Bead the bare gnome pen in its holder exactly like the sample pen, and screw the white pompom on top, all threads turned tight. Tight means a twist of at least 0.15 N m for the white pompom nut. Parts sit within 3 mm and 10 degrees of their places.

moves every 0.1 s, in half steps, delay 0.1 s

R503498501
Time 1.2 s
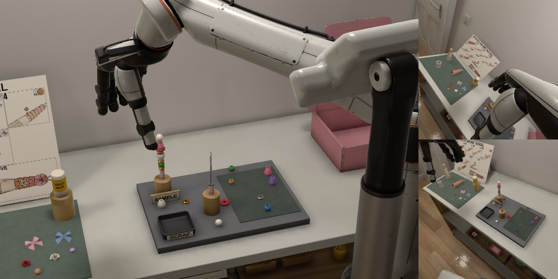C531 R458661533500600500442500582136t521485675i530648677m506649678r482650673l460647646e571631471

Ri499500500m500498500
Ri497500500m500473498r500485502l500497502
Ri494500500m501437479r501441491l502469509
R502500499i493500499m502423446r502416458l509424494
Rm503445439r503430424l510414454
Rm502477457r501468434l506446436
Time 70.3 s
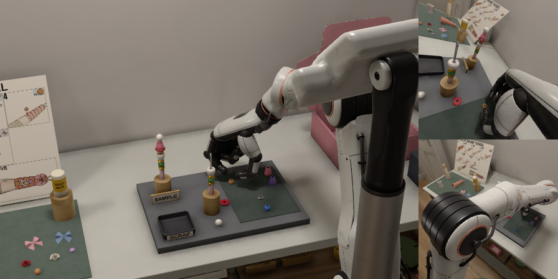C531 R507747612496600492414500551012t524541654i525587656m509562604r486557593l470556583e557640512

R501514497t500504500i500499500m500500501r500500501l500500501
R501510497t500503499i500498499m500500498r500500498l500500498
R501508497t500499500i500499500m500500501r500500499l501500500
R501506497t500501500i500499500m500500499r500500499l501500499
Ri500499500m500500498r500500498l501500499
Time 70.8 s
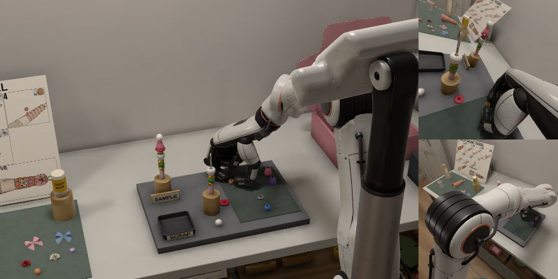C531 R507751612496600493414500551006t525546654i525585656m509562604r486557593l470556584e557640513

Rt500502500i499500500m500500501r500500501l500500501
Ri500499500m500500501r500500501l500500501
Ri500499500m500500499r500500499l500500499
Rt500504500i501495500m500501502r500500501l500500501
Rt500504500
Rt500504500i501495500
Rt500503500i500495500
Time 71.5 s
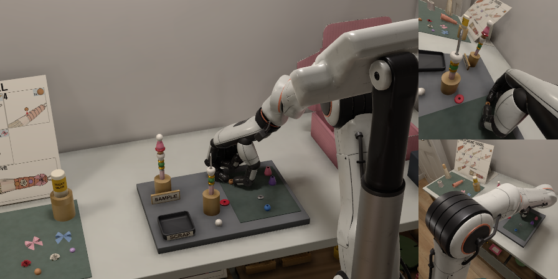C531 R507751611496600493414500551000t525550654i526581657m509562605r486557593l469555584e557640513

Rt500499500i500499500l501500500
Rt500500499i500499499m500500497r500500498l501500498
Rm500500496r500501496l501500497
Rt500503499i500498499m500500496l500501497
Rm500500497r500501497l500501498
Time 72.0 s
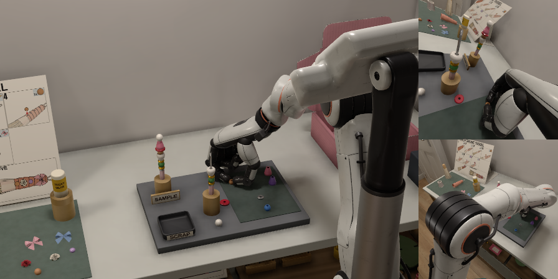C531 R507751611496600493414500551000t524550654i526579657m509562603r486557592l470556583e557640513

Rl500500498
hold
Rr500500499
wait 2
R499494498
R500490500
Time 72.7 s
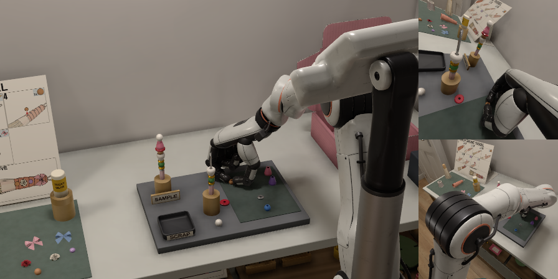C531 R507751611496600493414500551000t524551654i526579657m509562600r486558589l470556580e557640513

R502482499
R502476499
R499460494500502500500
R495448485500504500500
R490432472500506500500
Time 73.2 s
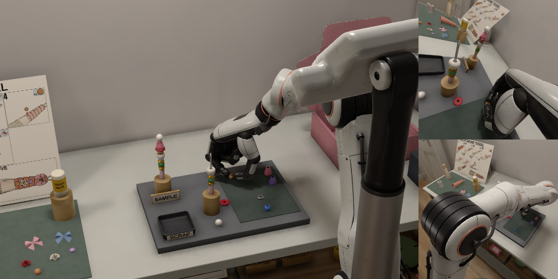C531 R507745611496600493415500552000t524551655i526579657m509562600r486558589l470556580e557639511

R486424463500506500500
R482418455500508500500
R478418451500510500500
R476416445500512500500
R478420444497512499500
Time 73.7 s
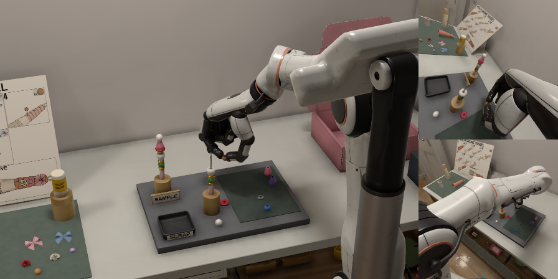C531 R503725601495600494419499558000t524551654i526579657m509562600r486558589l470556580e559633493

R478428444497510499500
R477442447497510499500
R480464454498510501500
R484484463500508500500
R493498479
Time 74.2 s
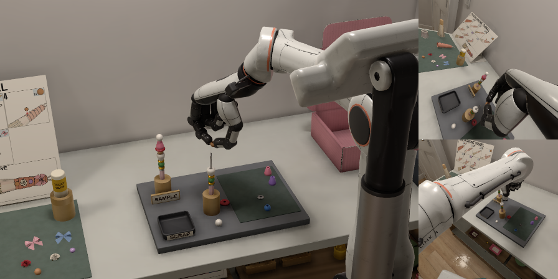C531 R496708586494600494426499567000t524551654i526579657m509562600r486558589l470556580e563631475

hold
hold
R501498502498500501500
hold
R502500499
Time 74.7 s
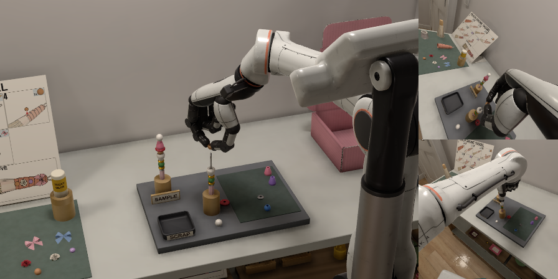C531 R495707584494600494427500568000t524551654i526579657m509562600r486558589l470556580e564631473

R501506497
R500512500
R500512500
R500510500
R500508500
